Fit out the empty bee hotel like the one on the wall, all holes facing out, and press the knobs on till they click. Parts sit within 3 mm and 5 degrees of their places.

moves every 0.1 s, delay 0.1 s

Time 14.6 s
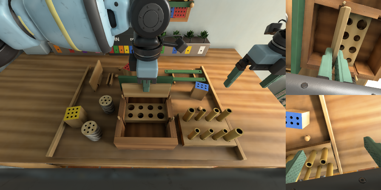C553 R585572314500600500600500498110e635536259 L503575312500600500498500400007e427523300 E500553

L500517500
L500525500
L500529500
L500528500e500513502
L500524500e499508501
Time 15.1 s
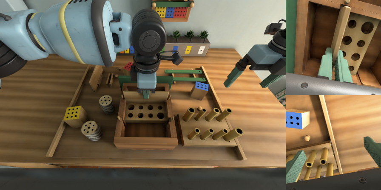C553 R585572314500600500600500498110e635536259 L503585312500600500498500400007e426529301 E500553

L500518500e500508501
L500509500
hold
hold
L500500500500500500517
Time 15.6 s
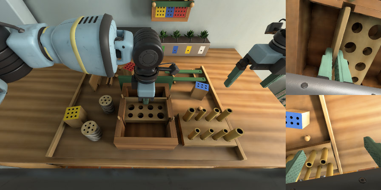C553 R585571314500600500600500498110e635536259 L503593312500600500498500400007e426532301 E500553

hold
hold
hold
L499491501500499500500
L497475502500497500500
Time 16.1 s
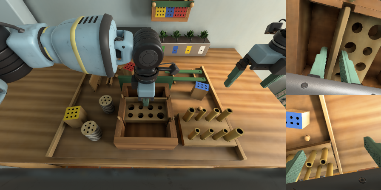C553 R585571314500600500600500498110e635536259 L503593312500600500498500400024e426532301 E500553

L490463507500492500500
L480461514500485500500
L471469521500478500500e477482492
L464484526500473500500e474489492
L460495528500470500500e472497492
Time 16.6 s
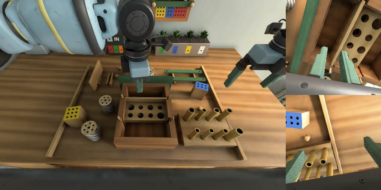C553 R585571314500600500600500498110e635536259 L495576317500600501519501402024e420524299 E500553

L459500529500469500500e474499492
L459502529499469500500
L460501529500469500500
L459501529500469501500
L459501529500470501500
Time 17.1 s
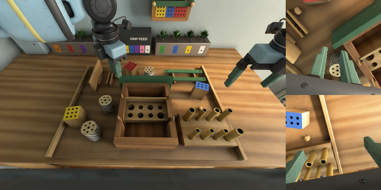C553 R585571314500600500600500498110e635536259 L474575333500600500569500428024e406524295 E500553

L460501529500470500500
L460501529500469500500e490499495
L461504528500470500500
L463508527501472500500
L471517521501478500500
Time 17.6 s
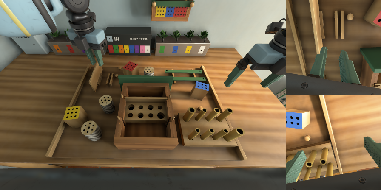C553 R585571314500600500600500498110e635536259 L452576349500600499597500477024e400525292 E500553

L484524511500488500500
L495521504500496501500
L499510501
L501502500
hold
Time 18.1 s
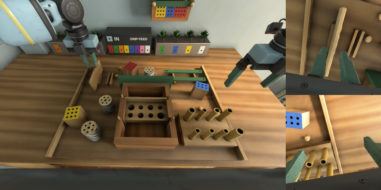C553 R585571314500600500600500498110e635536259 L444585355499600500600501498024e399530292 E500553

hold
L500505500
L500512500
L500518500
L500520501e500505500
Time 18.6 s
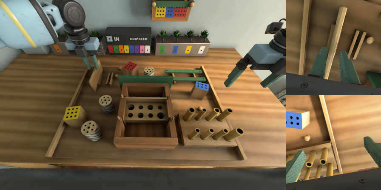C553 R585571314500600500600500498110e635536259 L444588355499600500600501498024e399531292 E500553

L500518500e500504500
L501514500
L500509500
hold
hold
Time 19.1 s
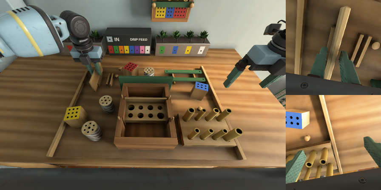C553 R585572314500600500600500498110e635536259 L444596355499600500600501498024e399535293 E500553

hold
L500500500500500499476
hold
L500500500500500500500
hold
hold
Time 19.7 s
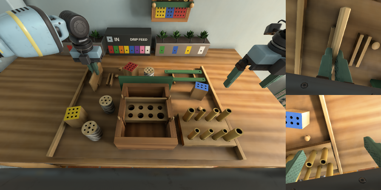C553 R585572314500600500600500498110e635536259 L444596355500600500600500498007e399535293 E500553

hold
L500492500
L500479500
L502464498500501500500
L505453494500504500500
L511452487500509500500
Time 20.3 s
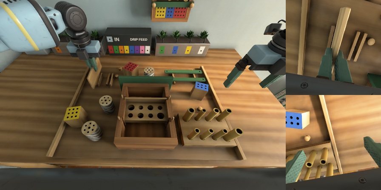C553 R585572314500600500600500498110e635536259 L444588355500600500600500498007e399531292 E500553

L519456479500514500500e501477496
L527467471499520500500e501479495
L533478465499525500500
L536487462500527500500
L536490461500527500500
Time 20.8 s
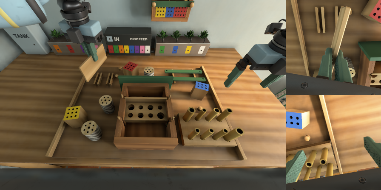C553 R585571314500600500600500498110e635536259 L456567342500600500595500468007e399520290 E500553

L536492460500528500500
L536492461499528500500
L537492461499528500500e516492505
L537492460500528500500e518490505
L537492460500528499500e520493506
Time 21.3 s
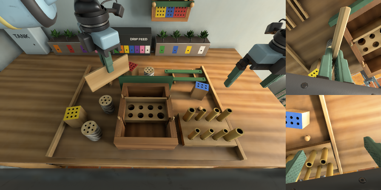C553 R585571314500600500600500498110e635536259 L475563321499600500566501425007e404517292 E500553

L537492460499528499500e524494507
L536492461499527500500e529493507
L537492460500528500500e531492506
L533502464500525500500
L526517471500520500500
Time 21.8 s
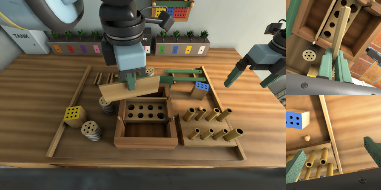C553 R585572314500600500600500498110e635536259 L494559299499600500519500402007e418513295 E500553

L517526482499513500500
L508527492
L502519498
L500508500500500499500
hold
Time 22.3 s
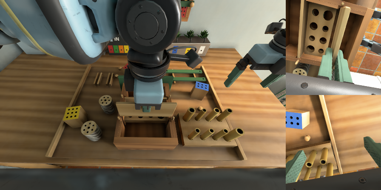C553 R585571314500600500600500498110e635536259 L502569290499600500499500400007e426518298 E500553

hold
hold
L499505500
L499510500
L499512500
L500511500501500500500
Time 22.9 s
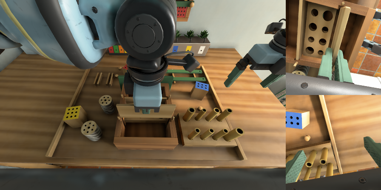C553 R585571314500600500600500498110e635536259 L502572290500600500498500400007e425520299 E500553

L500510500e500500500
L500511500
L500517500
L500525500
L500528500
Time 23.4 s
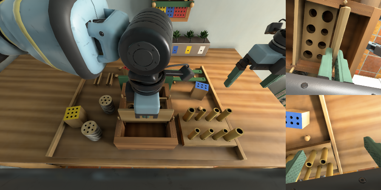C553 R585571314500600500600500498110e635536259 L502579290500600501498501400007e425523299 E500553

L500528500
L500524500
L500518500
L500509500
L500503500
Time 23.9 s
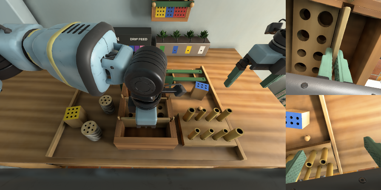C553 R585571314500600500600500498110e635536259 L502592290500600501498501400007e426530301 E500553

hold
hold
L500500500500500500540
L500500500500500500540
L500500500500500500540
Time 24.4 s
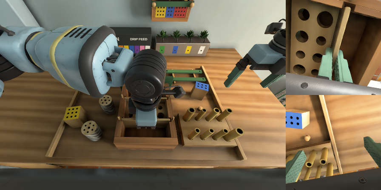C553 R585571314500600500600500498110e635536259 L502593290500600501498501400013e426531301 E500553

L500499500500500500539
hold
L500500500
L500498500
L498485501
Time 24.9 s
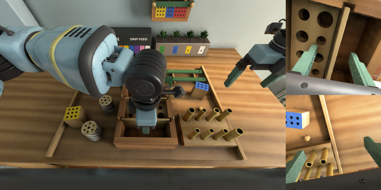C553 R585571314500600500600500498110e635536259 L502593290500600501498501400060e426531301 E500553

Re500499500 L495470503500498500500e493481496
L485463508500494500500e482478493
L474466514499490500500e474483491
L465480519499486500500e464491489
L459494524500483500500
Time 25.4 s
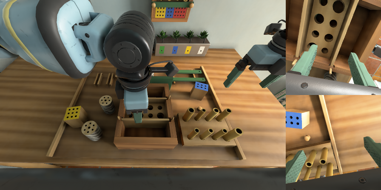C553 R585572314500600500600500498110e635536259 L494578295500600500509500400060e419524299 E500553

L457505524500483501500
L458508524500483501500
L459511523500484500500
L461512522500485500500e470506485
L470514517500488501500e479505489
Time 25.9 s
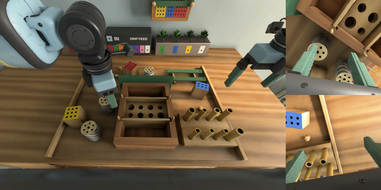C553 R585571314500600500600500498110e635536259 L472580307500600500539500408060e398526291 E500553

L481515510500492501500
L492511504
hold
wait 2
L500500500
L500501500
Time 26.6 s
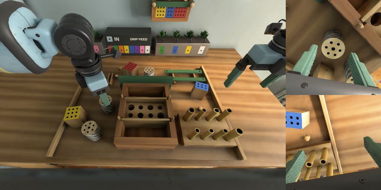C553 R585572314500600500600500498110e635536259 L465585311499600500548500412060e392529288 E500553

L500505500
L500511500
L500516500
L500519500
L500518500
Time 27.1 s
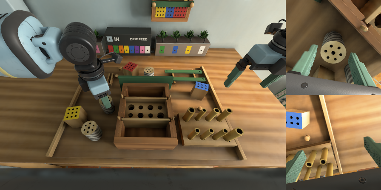C553 R585572314500600500600500498110e635536259 L465591311499600500548500412060e392531288 E500553

L500514500
L500507500
L500502500
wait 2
L500500500500500500460
L500500500500500500460
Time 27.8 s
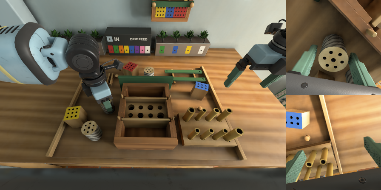C553 R585572314500600500600500498110e635536259 L465596312499600500548500412060e392534289 E500553

L500500500500500500460
L500500500500500500490
L500492500500500500490
L500478500500500499490
L501462500500499499500e501479498
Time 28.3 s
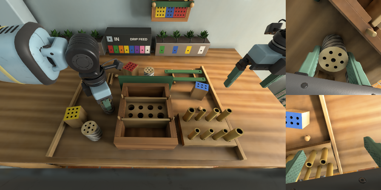C553 R585572314500600500600500498110e635536259 L465595311499600500548500412047e392534289 E500553

L503451500500497500500
L510448502500492500500
L520450504500484500500
L529460506500477500500e529474509
L536474508500472500500e535478511
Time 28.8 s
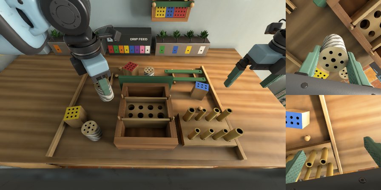C553 R585571314500600500600500498110e635536259 L469570312500600500559500419047e396521289 E500553

L539486509500469500500e538484512
L539492509500468500500e538486510
L539494509500468500500e537488508
L539496508500468500500e538489506
L536504507500471499500
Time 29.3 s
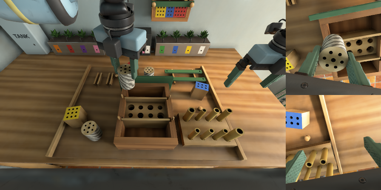C553 R585572314500600500600500498110e635536259 L489562317499600500593501464047e416512294 E500553

L530518506500475499500
L520527505500482500500
L509526503501492500500
L503518501
L500508499
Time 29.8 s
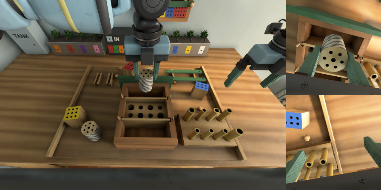C553 R585572314500600500600500498110e635536259 L503571319499600500600501501047e429514297 E500553

L500502499500500500500
hold
hold
L500503500
L499506500
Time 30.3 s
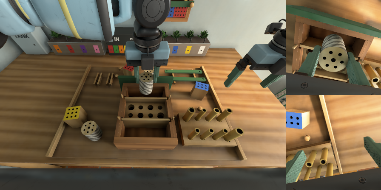C553 R585571314500600500600500498110e635536259 L503573319500600500600500501047e429515298 E500553

L499508500
L500509500
L500516500
L500524500e501510503
L500529500e502510503
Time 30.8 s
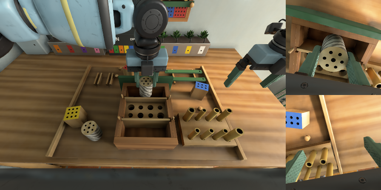C553 R585572314500600500600500498110e635536259 L503580319500600500600500501047e429518299 E500553

L500528500
L500523499
L500518500
L500510500
hold
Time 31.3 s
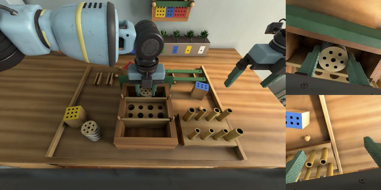C553 R585571314500600500600500498110e635536259 L503592319500600500600500501047e429524300 E500553

hold
hold
R500500500500500500460 L500499500500500500511
R500500500500500500460
R500500500500500500460
R500500500500500500464
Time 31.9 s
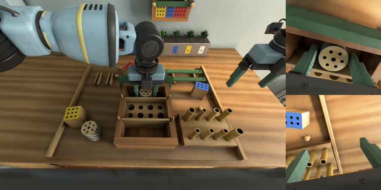C553 R585571314500600500600500498089e635536259 L503592319500600500600500501058e429524300 E500553

hold
hold
hold
hold
R492501504 L499492500
R478502512 L497476500
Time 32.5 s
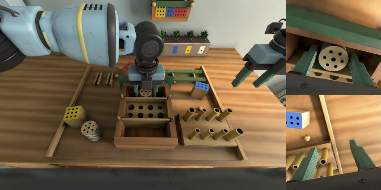C553 R585571314500600500600500498060e635536259 L503592319500600500600500501058e429524300 E500553

R465503519 L490462500
R458504522e473496535 L479458499e481477491
R455504524e469495536 L467464498e470481489
R454504524e466496535 L457473498e460488487
R454505524 L451484497499501500500e455494485
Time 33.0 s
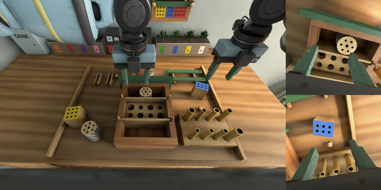C553 R565573325500600500600500498060e624535275 L492574319500600501600500501058e420516297 E500553

R454505525 L448492497e454499483
R454505525 L447498497e454504481
R454504524 L446499497e455505478
R455503524 L447500497500501500500e457507476
R455504525 L447500497e459508474
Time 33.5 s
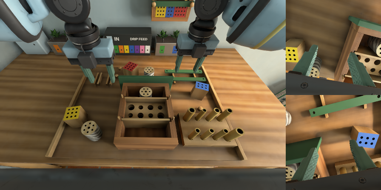C553 R540576338500600499600500498060e603534291 L464570317500600500600500500058e396515287 E500553

R455504524 L447501497e463509473
R454505524 L446501497e466508471
R455506524 L447501497500501501500
R457508523 L448500497
R466514519 L452500497
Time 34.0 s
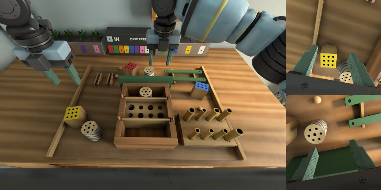C553 R516579352500600500600500498060e576534300 L436571316500600500600500499058e375521272 E500553

R480521511 L459501498
R492520505 L473501499
L488501499
hold
R501500500
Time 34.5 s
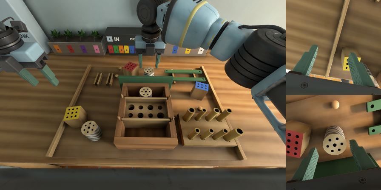C553 R508586356500600500600500498060e562538302 L420571315500600500600500499058e366525261 E500553

hold
R501503500
R502507499
R502510499
R501511500
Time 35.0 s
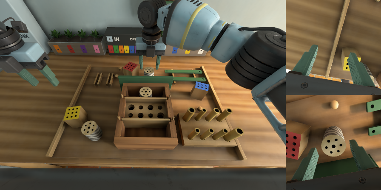C553 R509588356500600500600500498060e563539302 L421571315500600500600500499058e366525261 E500553

R500509500
hold
hold
hold
R500500500500500500460
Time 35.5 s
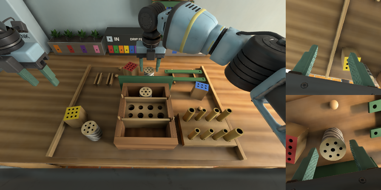C553 R509591356500600500600500498060e564541302 L421571315500600500600500499058e366525261 E500553

R500500500500500500460
R500500500500500500460
R500500500500500500490
R500492500500500500490
R500479500500500500490
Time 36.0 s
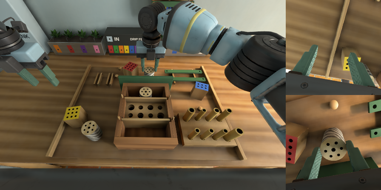C553 R509591356500600500600500498047e564541302 L421571315500600500600500499058e366525261 E500553

R500464498e498478500
R501453495e499472499
R503450489e504474497 Le501496499
R505451479e513475497
R507458468499499500500
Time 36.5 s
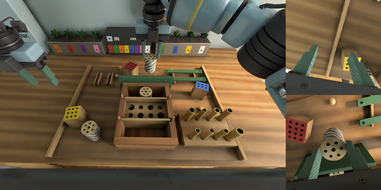C553 R510569352500600500600500498047e564530301 L421571315500600500600500499058e366525261 E500553

R509468460e529479493
R511479454499499500500e534480491
R512489449499498500500e533488492
R511504453e529500494
R508521463499499500500
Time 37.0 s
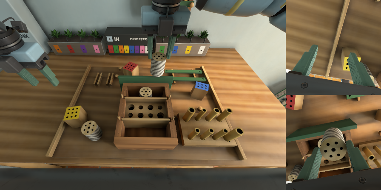C553 R514556329500600500600500501047e580520297 L421571315500600500600500499058e366524261 E500553

R505530476
R502528489
R500519496
R500509499
hold
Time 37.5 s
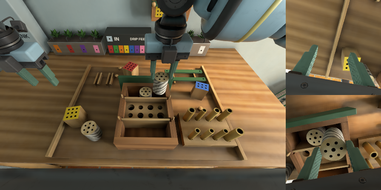C553 R516568320500600499600500502047e588526296 L421571315500600500600500499058e366524261 E500553

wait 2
R499501501
R499503501
R499505501
R500505500
R500506500
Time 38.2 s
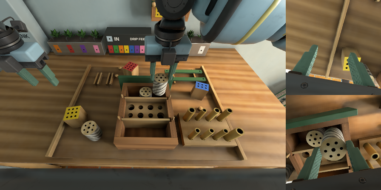C553 R516569321500600499600500501047e588527296 L421571315500600500600500499058e366524261 E500553

R500504500
R500502500
hold
hold
hold
R500508500500500499508
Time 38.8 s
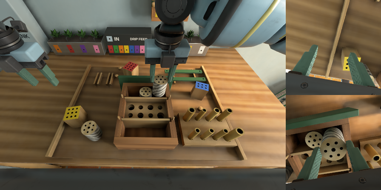C553 R516571321500600499600500501047e588528297 L421571315500600500600500499058e366524261 E500553

R500517500
R499525500
R500527500
R500525500e503509500
R500520500
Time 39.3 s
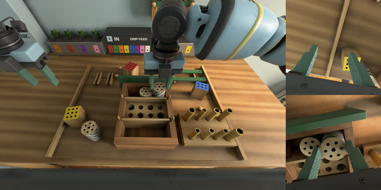C553 R516582321501600499600499501047e588533297 L421571315500600500600500499058e366524261 E500553

R500512499 L500500500
hold
hold
R500500500501500500510
R500500500501500500506
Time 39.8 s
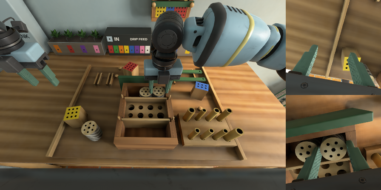C553 R516587321501600499600499501050e588535297 L421571315500600500600500499058e366524261 E500553

R500497501
R502483501500498500500
R506469501500495500500
R517466503500488500500
R528472506500480500500
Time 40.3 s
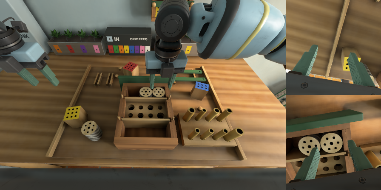C553 R518578321501600500600499507053e589532297 L421571315500600500600500499058e367524261 E500553

R536487508499474500500
R539501509500472500500
R540509508500471500500
R541511508500470500500e530507484
R540512508500470500500
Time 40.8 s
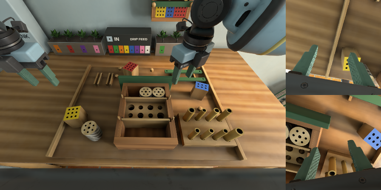C553 R538575325500600500585500553053e603532290 L421571315500600500600500499058e366524261 E500553

R540512509500470499500
R540512509500470499500
R538512508500471500500
R530515506500477500500
R520516504500485500500
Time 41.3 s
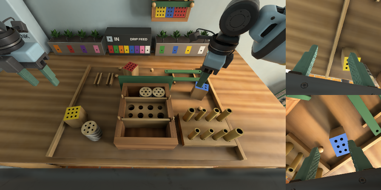C553 R559582329500600500545500589053e617537281 L421571315500600500600500499058e366524261 E500553

R509511502500493499500
R503504501500498499500
hold
hold
R500505500500500500497
